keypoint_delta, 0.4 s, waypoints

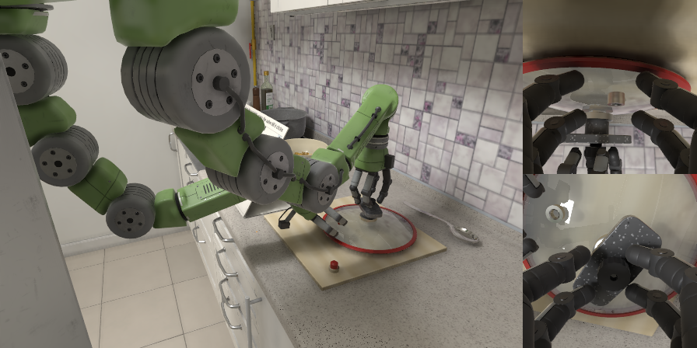R 273 425 807, 0 100 0, 77 0 64, 27, tips 19 -23 147, 18 21 147, -18 21 146, -18 -21 146. L 173 479 784, 67 69 26, -37 1 93, 41, tips 19 28 147, 18 -29 147, -18 -28 146, -18 28 146. Base. Camera 1429, -1 39 92, 100 3 0

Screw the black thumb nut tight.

R502499501491499493507500506t500496499i500506500m500507500r500494501 L501504500497499506501500497t500500500i500496501m500500500r500500500 B500500500
